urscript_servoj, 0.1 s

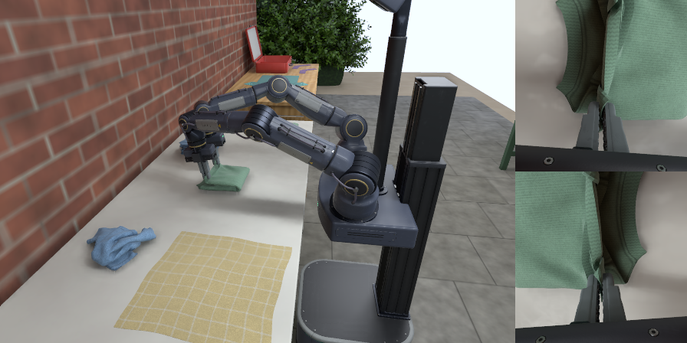R joints -9 64 14 45 -28 88 -66, 609 -82 857, -16 0 -99, 99 0 -16, 4. L joints -13 68 14 39 -28 90 -64, 610 44 855, -16 0 -99, -99 0 16, 5. Torso joints 430. Base. Camera 196 1135 1457, 17 -87 -46, -98 -18 -3
servoj([-0.1600, 1.1227, 0.2380, 0.7772, -0.4956, 1.5342, -1.1582]) # right
rq_move(246) # right
servoj([-0.2233, 1.1897, 0.2410, 0.6889, -0.4929, 1.5692, -1.1214]) # left
rq_move(244) # left
set_torso([0.430])
set_base([0.000, 0.000, 0.0000])

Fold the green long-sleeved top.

servoj([-0.1591, 1.2034, 0.2318, 0.6679, -0.4991, 1.5614, -1.1897]) # right
rq_move(248) # right
servoj([-0.2221, 1.2758, 0.2346, 0.5647, -0.4965, 1.6038, -1.1594]) # left
rq_move(250) # left
